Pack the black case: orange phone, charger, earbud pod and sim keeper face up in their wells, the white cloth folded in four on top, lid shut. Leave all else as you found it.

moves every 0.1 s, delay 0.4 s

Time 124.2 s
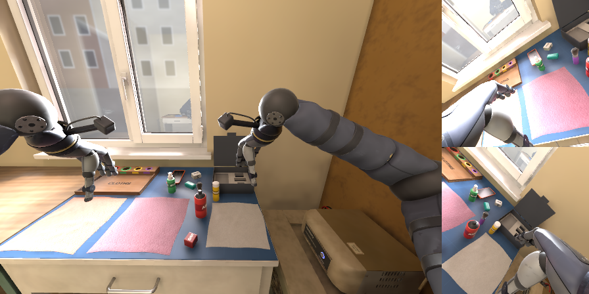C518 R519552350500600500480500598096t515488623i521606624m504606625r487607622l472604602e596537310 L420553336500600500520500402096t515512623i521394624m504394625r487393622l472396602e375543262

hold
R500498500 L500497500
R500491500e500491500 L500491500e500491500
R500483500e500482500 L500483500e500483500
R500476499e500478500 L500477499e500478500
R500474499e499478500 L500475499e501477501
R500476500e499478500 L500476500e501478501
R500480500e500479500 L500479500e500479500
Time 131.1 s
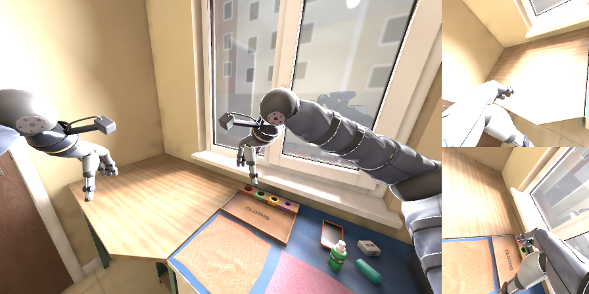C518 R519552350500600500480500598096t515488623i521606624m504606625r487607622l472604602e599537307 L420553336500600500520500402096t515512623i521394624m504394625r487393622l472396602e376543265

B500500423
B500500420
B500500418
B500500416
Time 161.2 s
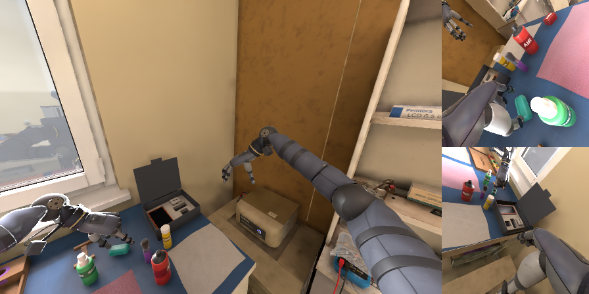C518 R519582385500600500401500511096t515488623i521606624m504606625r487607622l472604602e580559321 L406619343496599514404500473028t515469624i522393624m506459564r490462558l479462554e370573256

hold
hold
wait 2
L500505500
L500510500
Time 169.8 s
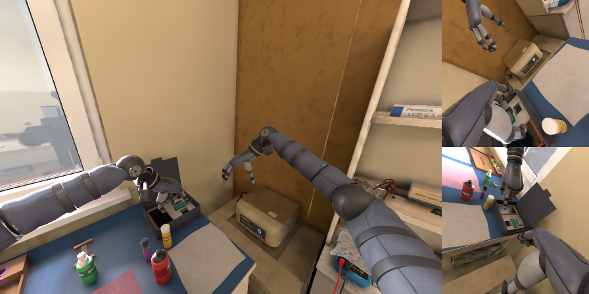C518 R519582385500600500401500511096t515488623i521606624m504606625r487607622l472604602e580559321 L455595359490599512418498442039t515483624i521393624m506465598r490462558l479462554e388557281

L514497447498503499500
L514497447498503499500
L513498447499503499500
L512508450498504499500e493497489
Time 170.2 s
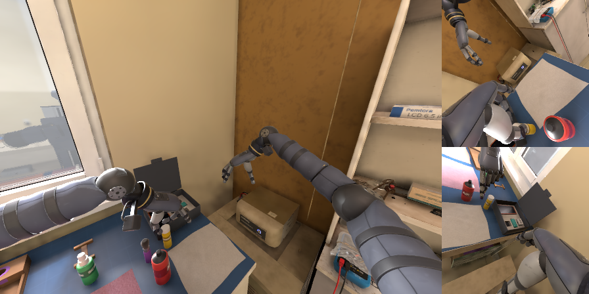C518 R519582385500600500401500511096t515488623i521606624m504606625r487607622l472604602e580559321 L461594335491599511416498445039t515483624i521393624m506465598r490462558l479462554e380555273

L511520455497505499500e496503493
L508535470497507499500
L504546486497508499500
L501543496497506499500
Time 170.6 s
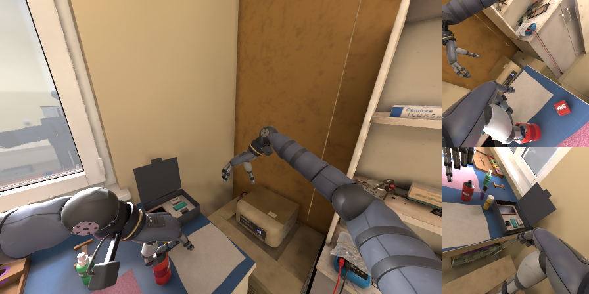C518 R519582385500600500401500511096t515488623i521606624m504606625r487607622l472604602e580559321 L468593309492599510413498450039t515483624i521393624m506465598r490462558l479462554e375553265

L500532499498504499500
L500516500
L500505500500501500500
hold
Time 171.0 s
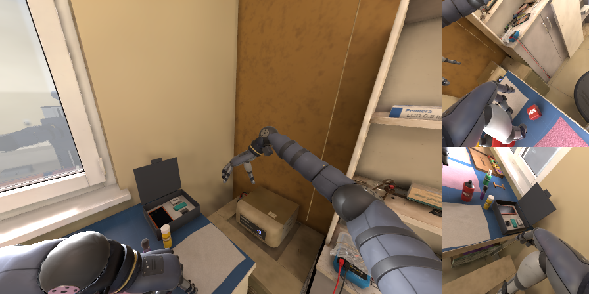C518 R519582385500600500401500511096t515488623i521606624m504606625r487607622l472604602e580559321 L470607299494600507409497458039t515483624i521393624m506465598r490462558l479462554e374560265

hold
Lt500496500i500499499m500496506
Lt500487501m499492509
Lt500487500m499492508
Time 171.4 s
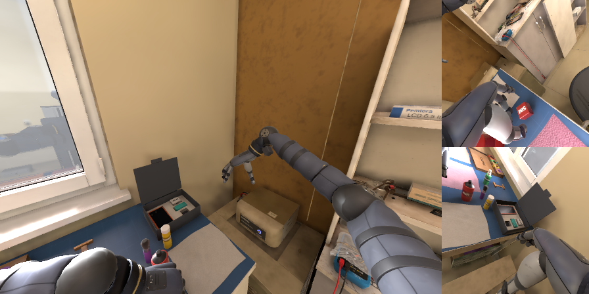C518 R519582385500600500401500511096t515488623i521606624m504606625r487607622l472604602e580559321 L471616298495600506408497462039t515483624i521393624m506465598r490462558l479462554e374565264

Lm500491508
Lm501491508
Lt500499500m501490508
Lm499489507
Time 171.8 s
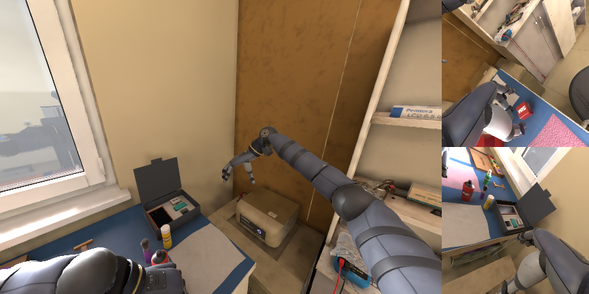C518 R519582385500600500401500511096t515488623i521606624m504606625r487607622l472604602e580559321 L470616298495600506408497462033t515476625i521395624m505460605r490462558l479462554e374565264

Lm499489506
Lm499488506
Lm500488505
Lm500488504
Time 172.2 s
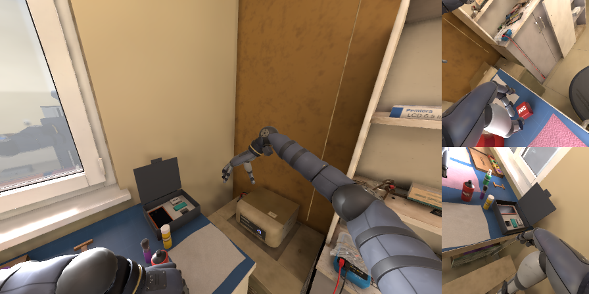C518 R519582385500600500401500511096t515488623i521606624m504606625r487607622l472604602e580559321 L470616298495600506408497462033t515470624i521396625m505448615r490462558l479462554e374565264

Lm500487504
Lm499495502
Lm500488501
Lm500486502
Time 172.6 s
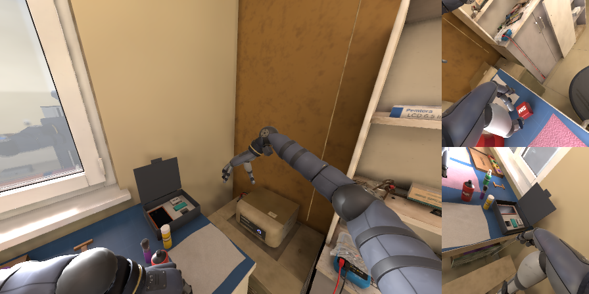C518 R519582385500600500401500511096t515488623i521606624m504606625r487607622l472604602e580559321 L470616298495600506408497462040t515469624i521396625m505433623r490462558l479462554e374565264

Lm500486501
Lm500487500
Lm500489499
Lm500492499
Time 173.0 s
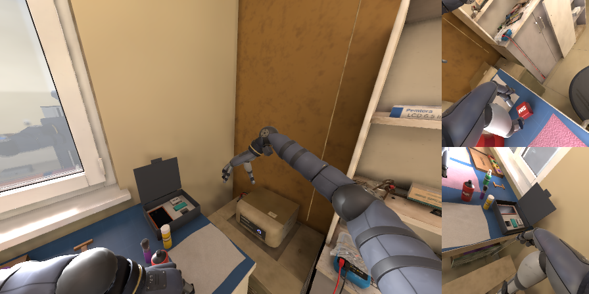C518 R519582385500600500401500511096t515488623i521606624m504606625r487607622l472604602e580559321 L470616298495600506408497462049t515470624i521396625m504416626r490462558l479462554e374565264

hold
hold
hold
L500509500
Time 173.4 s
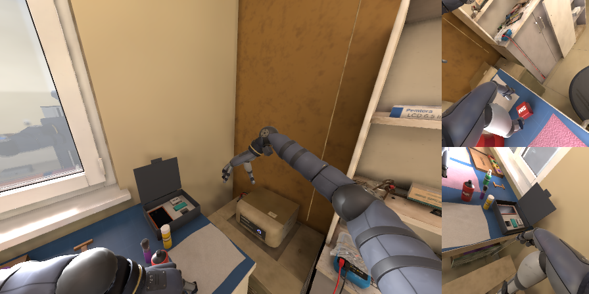C518 R519582385500600500401500511096t515488623i521606624m504606625r487607622l472604602e580559321 L470616298495600506408497462056t515470624i521396625m504403626r490462558l479462554e374565264

L500518500
L500520500
L500516500
L500510499
hold
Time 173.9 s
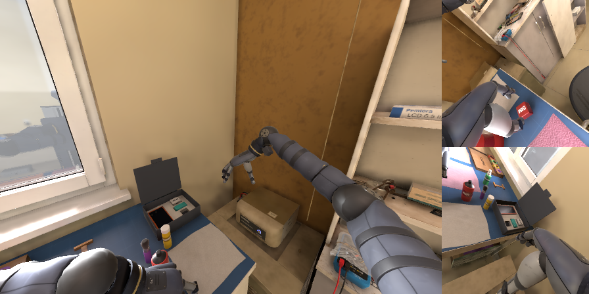C518 R519582385500600500401500511096t515488623i521606624m504606625r487607622l472604602e580559321 L470617298495600506408497462057t515470624i521396625m504400626r490462558l479462554e374566264

hold
hold
Lt500504500m500514500
Lt501488499i501503501
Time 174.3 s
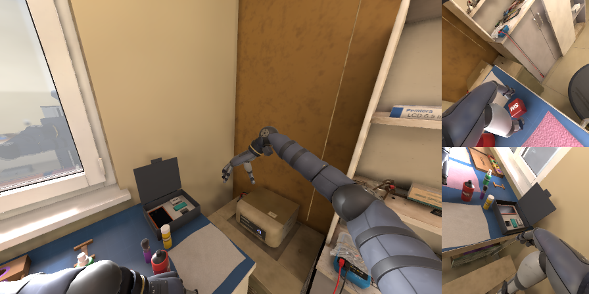C518 R519582385500600500401500511096t515488623i521606624m504606625r487607622l472604602e580559321 L470624298495600505408497462057t515470624i521396625m504400626r490462558l479462554e374570264

Lm500513500
Lm500508500
Lt500496500
Lt500495498m500507499
Lt500494497m500509498
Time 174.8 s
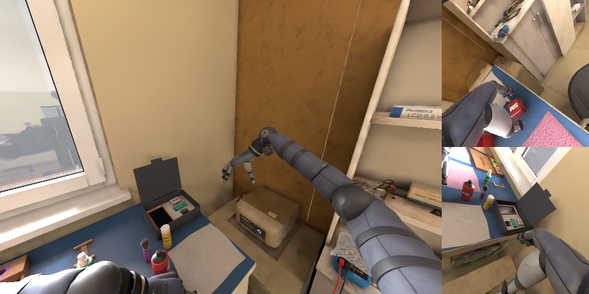C518 R519582385500600500401500511096t515488623i521606624m504606625r487607622l472604602e580559321 L470624298495600506408497462050t515469624i521397625m504411626r490462558l479462554e374570264

Lt499495497m500512497
Lt498493497m501513497
Lt498490495
Lt498485495m501512498
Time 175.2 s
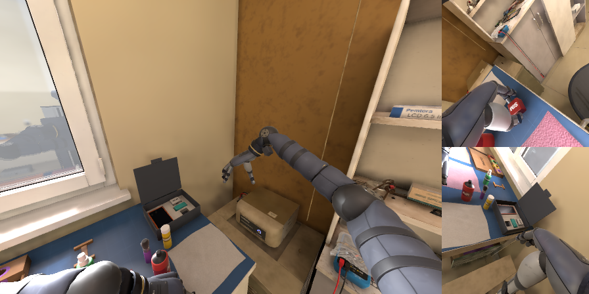C518 R519582385500600500401500511096t515488623i521606624m504606625r487607622l472604602e580559321 L470624298495600506408497462036t516460624i522401626m504417626r490462558l479462554e374570264

hold
Lt500496500i499494498m500501500
Lt500494499i500499500
Lt501491497m501504499
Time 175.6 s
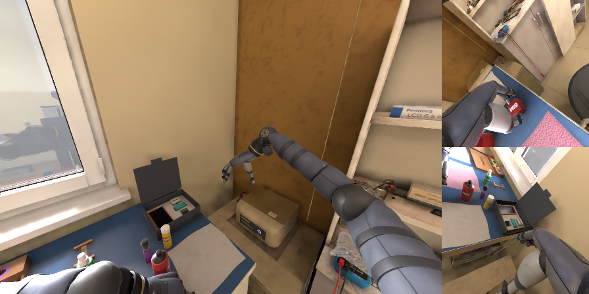C518 R519582385500600500401500511096t515488623i521606624m504606625r487607622l472604602e580559321 L470624298495600506408497462036t516461623i522401626m504419625r490462558l479462554e374570264

Lt501489496m501507499
Lt499491496i500501500m502510498
Lt498493497m501513498
Lt496495497i500499500m501513497
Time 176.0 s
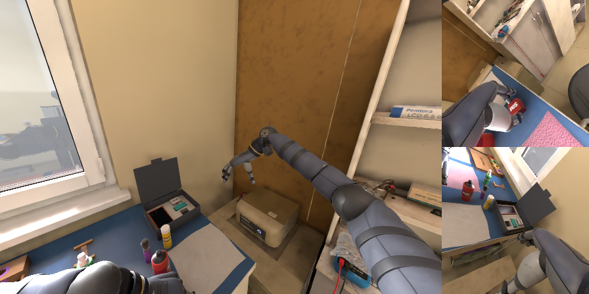C518 R519582385500600500401500511096t515488623i521606624m504606625r487607622l472604602e580559321 L470624298495600506408497462037t516459624i522399626m504417626r490462558l479462554e374570264

Lt496495497i500496499m500513497
hold
hold
Lt502496500i500494498m500501501
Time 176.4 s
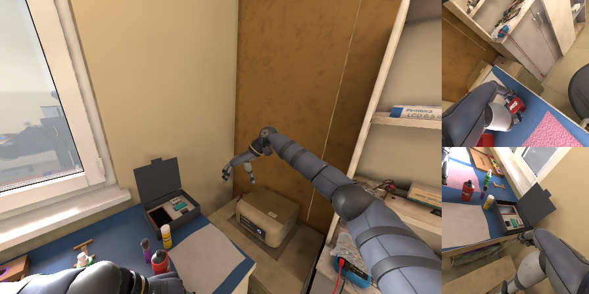C518 R519582385500600500401500511096t515488623i521606624m504606625r487607622l472604602e580559321 L470624298495600506408497462032t517458623i522404627m505416626r490462558l479462554e374570264

Lt504491498i500501500
Lt505486496i500501500m500503501
Lt504484494m500506500
Lt501485494i500496499m500509498
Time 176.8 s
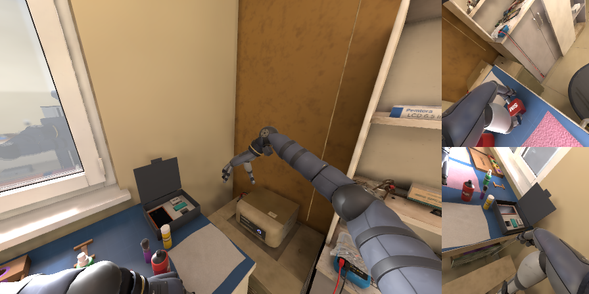C518 R519582385500600500401500511096t515488623i521606624m504606625r487607622l472604602e580559321 L470624298495600506408497462036t514461623i522401626m504419625r490462558l479462554e374570264

Lt496489495i501494499m501511498
Lt492493496i501494498
Lt488498497i500498499m501512498
hold
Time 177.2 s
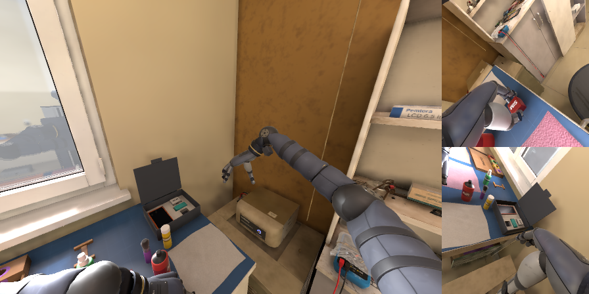C518 R519582385500600500401500511096t515488623i521606624m504606625r487607622l472604602e580559321 L470624298495600506408497462030t520455623i521405627m503415627r490462558l479462554e374570264

hold
hold
hold
Lt510506501i499499500m500486500
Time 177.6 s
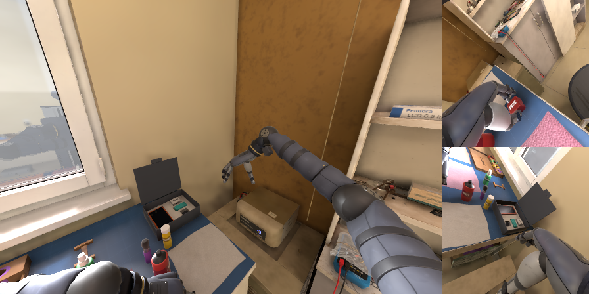C518 R519582385500600500401500511096t515488623i521606624m504606625r487607622l472604602e580559321 L470624298495600506408497462034t514456622i522399625m503415626r490462558l479462554e374570264

Lt511509501
Lt511510500m500486500
Lt502503501m500486499
Lt497498501m500492499
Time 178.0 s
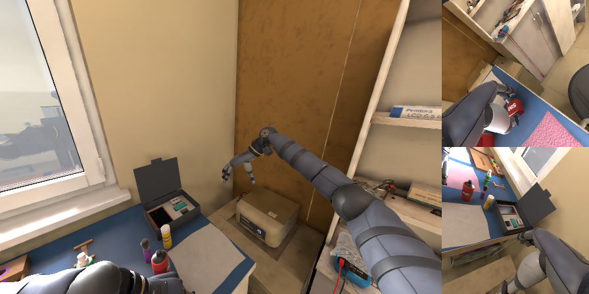C518 R519582385500600500401500511096t515488623i521606624m504606625r487607622l472604602e580559321 L470624298495600506408497462037t509459622i522399625m503416626r490462558l479462554e374570264

Lt495497501m501497499
hold
hold
hold
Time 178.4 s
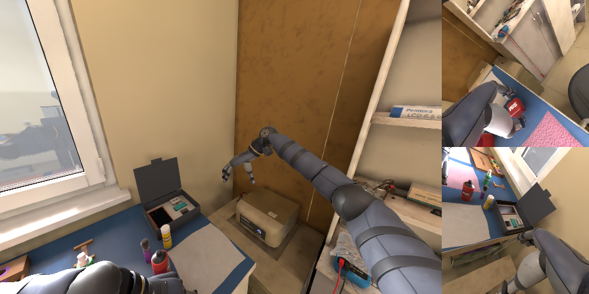C518 R519582385500600500401500511096t515488623i521606624m504606625r487607622l472604602e580559321 L470624298495600506408497462054t520468623i521398625m503399626r490462558l479462554e374570264

Lt500493500i501500500m500513501
Li501506502m500514501
Lm500514500
Lt500498500m500513499
Li500501500
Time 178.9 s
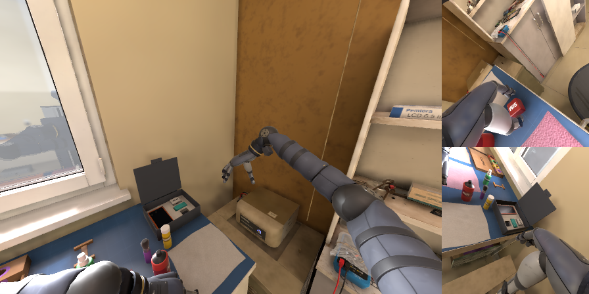C518 R519582385500600500401500511096t515488623i521606624m504606625r487607622l472604602e580559321 L470624298495600506408497462052t515465624i521398625m504397625r490462558l479462554e374570264

Li500499499m500507499
Lt500499499i500499500m500509499
Lt499502499i500504500m500511498
Lt498502499m500512498
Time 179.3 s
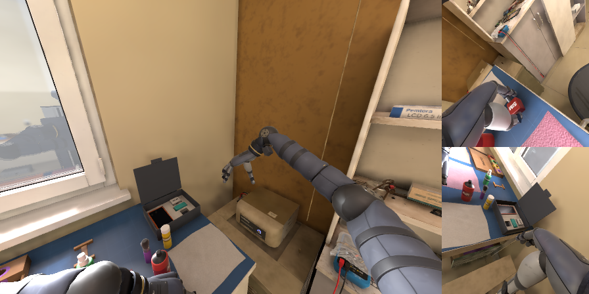C518 R519582385500600500401500511096t515488623i521606624m504606625r487607622l472604602e580559321 L470624298495600506408497462035t516459624i522403627m504414626r490462558l479462554e374570264

Lt498498498i500498499m500511498
Lt498491497i500494499m500507499
Lt499484495i500494499m501503499
Lt500501500i500494498m500494500
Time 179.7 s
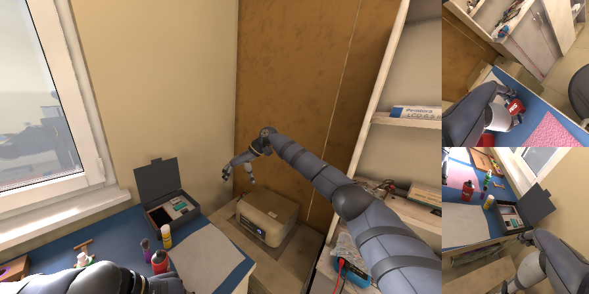C518 R519582385500600500401500511096t515488623i521606624m504606625r487607622l472604602e580559321 L470624298495600506408497462036t516462624i522403627m504420625r490462558l479462554e374570264

Lm500492499
Lt501504501m500494499
Li501495499m500498500
Lm500503500
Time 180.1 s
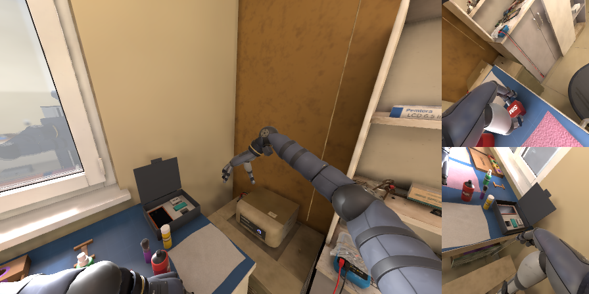C518 R519582385500600500401500511096t515488623i521606624m504606625r487607622l472604602e580559321 L470624298495600506408497462035t514463624i522405627m503422625r490462558l479462554e374570264

Lm500504501
Lt499500500i499500500
Li500501500
Li500501500
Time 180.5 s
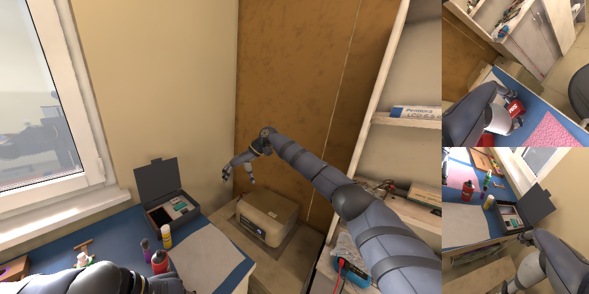C518 R519582385500600500401500511096t515488623i521606624m504606625r487607622l472604602e580559321 L470624298495600506408497462042t515466624i521404627m504414624r490462558l479462554e374570264

Li500499500
Li500496499
hold
Li500498500
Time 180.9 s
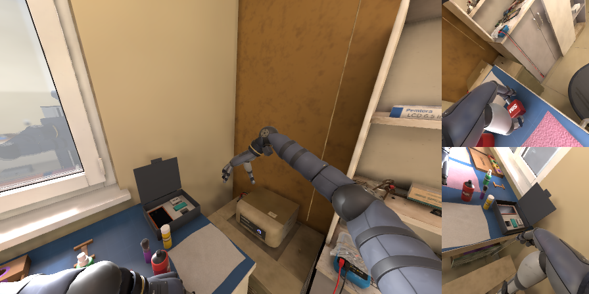C518 R519582385500600500401500511096t515488623i521606624m504606625r487607622l472604602e580559321 L470624298495600506408497462042t515466625i522401627m504418625r490462558l479462554e374570264

L500498500
L500490500i500501500
L500482500i500504501
L500486500i500505501e500490501
